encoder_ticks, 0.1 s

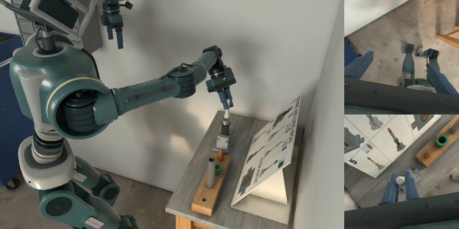R joints 91 3 -99 44 -109 101 -58, 616 -153 212, 8 -52 -85, -99 -13 -1, 14. L joints -13 124 39 122 -50 89 -132, 320 266 396, 0 0 -100, 0 -100 0, 110. Torso joints 384. Base. Camera -70 -976 894, 38 73 -57, 88 -48 -1
3079,2082,917,2549,803,3193,1390,14,1897,3461,2493,3438,1477,3064,544,110,384,0,0,2048

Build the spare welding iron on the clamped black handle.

3072,2079,914,2544,801,3188,1388,0,1897,3461,2493,3438,1476,3064,543,110,384,0,0,2048
